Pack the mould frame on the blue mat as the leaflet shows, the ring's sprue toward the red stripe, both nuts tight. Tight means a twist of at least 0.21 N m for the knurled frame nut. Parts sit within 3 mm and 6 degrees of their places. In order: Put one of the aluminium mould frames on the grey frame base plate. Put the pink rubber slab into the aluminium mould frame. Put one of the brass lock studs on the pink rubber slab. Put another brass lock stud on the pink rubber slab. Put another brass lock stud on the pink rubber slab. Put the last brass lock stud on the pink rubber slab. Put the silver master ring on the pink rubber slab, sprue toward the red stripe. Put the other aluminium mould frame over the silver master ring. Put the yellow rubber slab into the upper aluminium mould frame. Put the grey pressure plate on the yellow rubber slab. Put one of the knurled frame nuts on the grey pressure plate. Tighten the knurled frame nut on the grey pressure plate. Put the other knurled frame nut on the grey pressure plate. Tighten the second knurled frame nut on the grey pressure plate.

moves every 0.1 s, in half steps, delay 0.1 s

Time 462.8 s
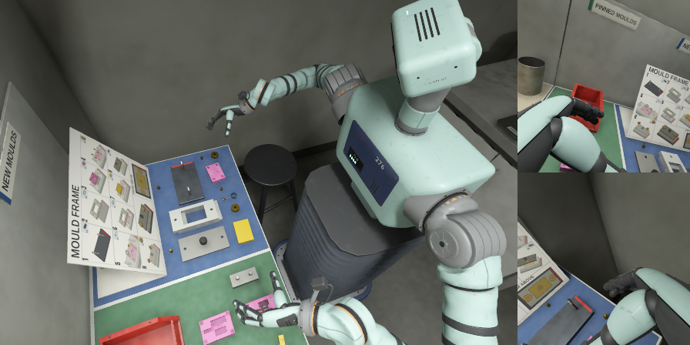C554 R474681422455557431433529568080t513490603i518589604m503590605e569663485 L507664290451544575579485560080t513510603i518411604m503411605e610670243

R477532394535516482500e379630352
R477532388533514480500e406632302
R479530386533514480500e427592295
R479532386533516478500e442550308
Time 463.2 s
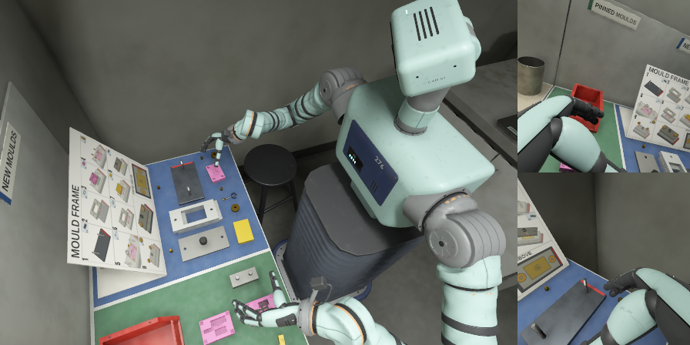C554 R468690399457577454446519582080t513490603i518589604m503590605e543688455 L507664290451544575579485560080t513510603i518411604m503411605e610670243

R477534388531516478500e455520321
R477534390530516476500e465498333
R478534398526514476500
R482530409523514479500
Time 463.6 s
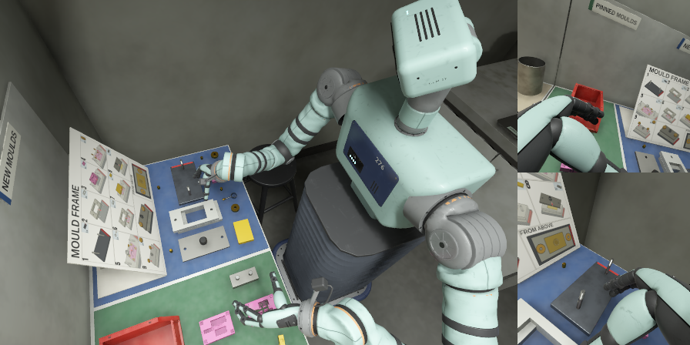C554 R463698375468592478458507591080t513490603i518589604m503590605e532694414 L507664289451544575579485560080t513510603i518411604m503411605e610670243

R488524433517510485500
R493516457511506489500e479474453
R495508484504504494500
hold
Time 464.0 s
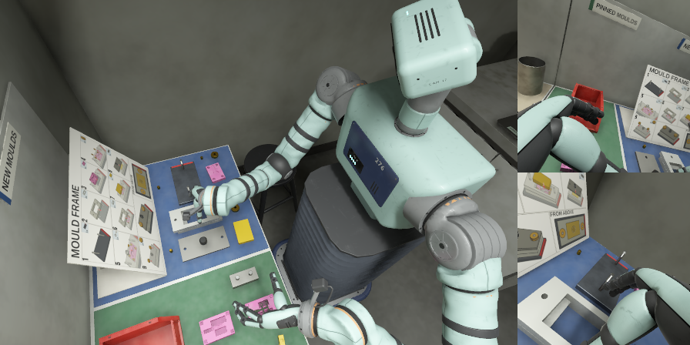C554 R460703361477597492465499594080t513490603i518589604m503590605e528687394 L507664289451544575579485560080t513510603i518411604m503411605e610670243

hold
hold
hold
hold
hold
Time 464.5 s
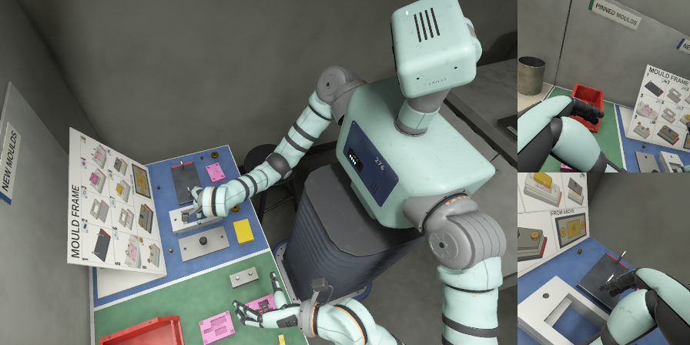C554 R460703361477597492465500594080t513490603i518589604m503590605e527687393 L507664289451544575579485560080t513510603i518411604m503411605e610670243

R502496504
R502496506
hold
hold
hold
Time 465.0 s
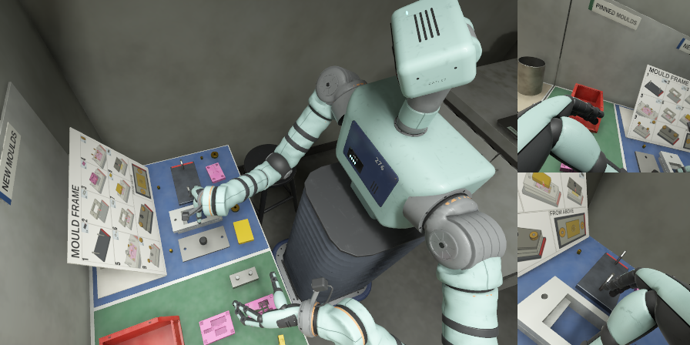C554 R460703361477597492465500594080t513490603i518589604m503590605e527687393 L507664289451544575579485560080t513510603i518411604m503411605e610670243

R498512502
R494526500e496500506
R494530500e500500502
R494530500t500502501i500498501m500497500e500500502
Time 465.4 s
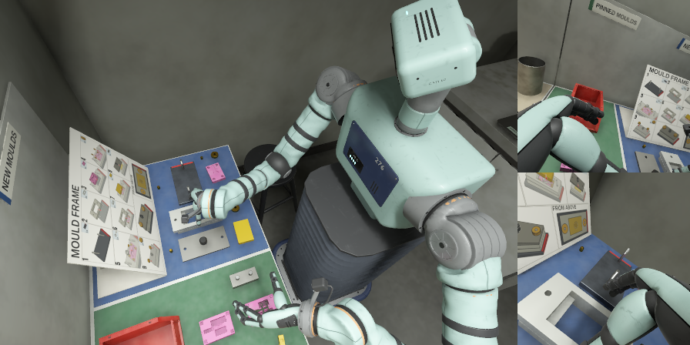C554 R459707361477597492465500594080t513490603i518589604m503590605e527687394 L507664289451544575579485560080t513510603i518411604m503411605e610670243

R494526500t500505501i500495501m500495500
R496522502m500495500
R498514502t500505500i500494500m500495500
R500506502t500506500i500495500m500495500e503500492
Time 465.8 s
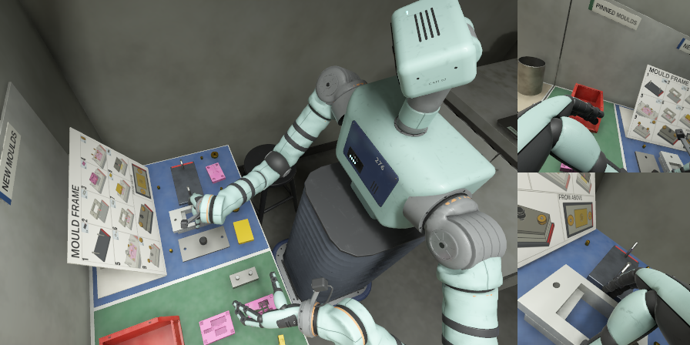C554 R458713361477597492465499594077t513494604i518584605m503585605e526687395 L507664289451544575579485560080t513510603i518411604m503411605e610670243

R500500502t500506500i500495500m500495500
Rt500501500i500501500m500495500
Rt500509501i500494501m500498500
Rt500522501i500485501m500494500
Rt501535498i499477500m500489500
Rt502537497i499476500m500488500
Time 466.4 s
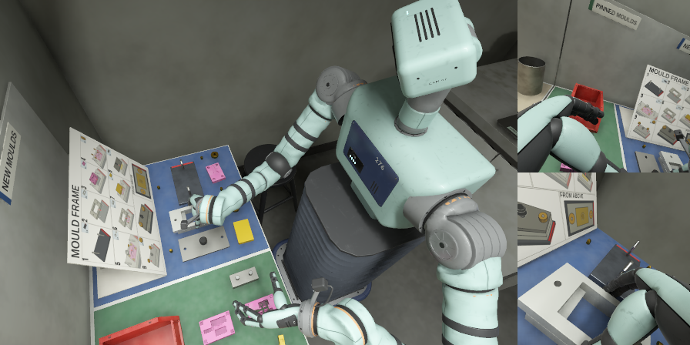C554 R458714361477597492465500594071t513497604i518581605m504581605e527687395 L507664289451544575579485560080t513510603i518411604m503411605e610670243

R502494502t502538496i499476499m500487499
R502474502t502537496
R500450506500494500500i500475499
R497430516500474500500
R492422532500452500500
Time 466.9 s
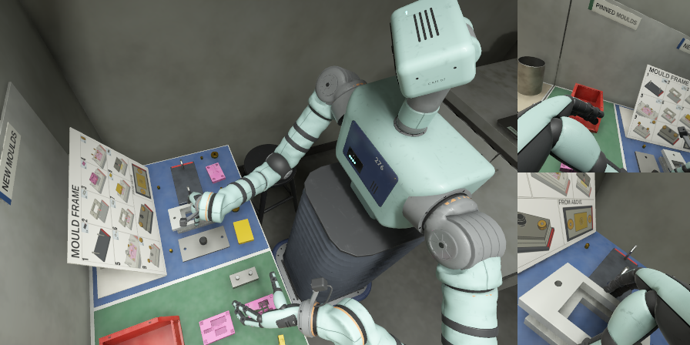C554 R458709361478597491463500593069t513499604i518581605m503581605e527687393 L507664289451544575579485560080t513510603i518411604m503411605e610670243

R485436553500432500500
R478460567500420500500
R475478573498414500500
R475490577498414500500
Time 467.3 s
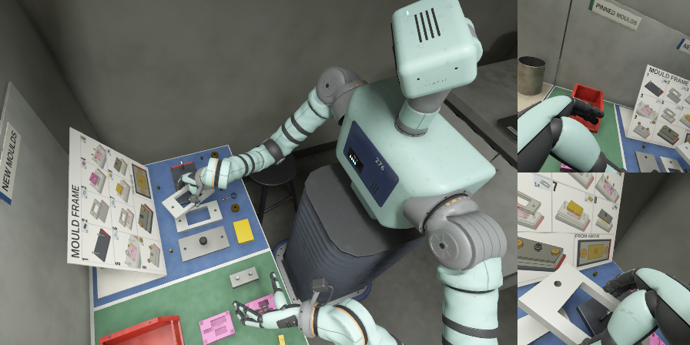C554 R454696370484597482424500565070t513499604i518581605m503581605e522688415 L507664289451544575579485560080t513510603i518411604m503411605e610670243

R477494577500414498500
R477492575500414498500
R475490573498418500500
R478494565496428502500
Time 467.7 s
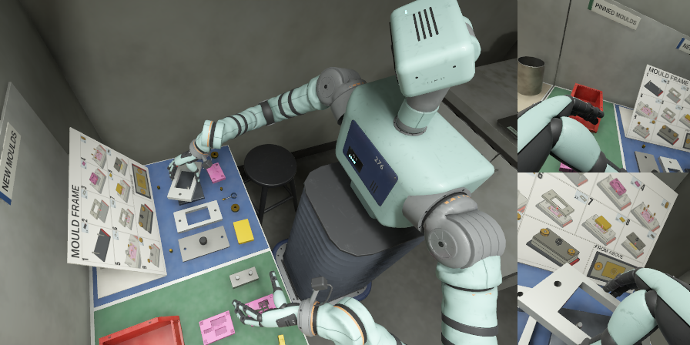C554 R450696386500597477400501505070t513498604i518581605m504581605e519676450 L507664290451544575579485560080t513510603i518411604m503411605e610670243

R483506545498452502500
R488518527498476502500
R495514512498490500500
hold
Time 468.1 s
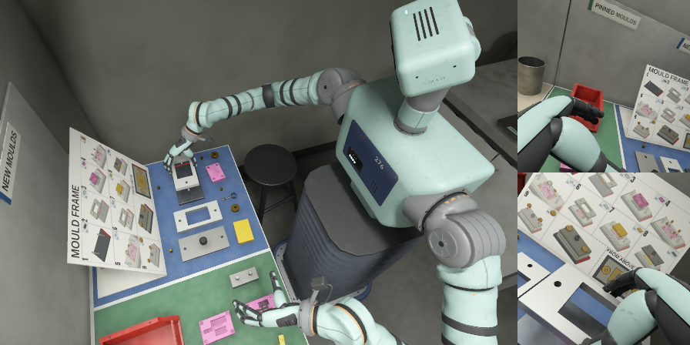C554 R446698396508597477406500466069t512499604i518581605m504581605e521669460 L507664290451544575579485560080t513510603i518411604m503411605e610670243

R502496500
hold
hold
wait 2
R504494498
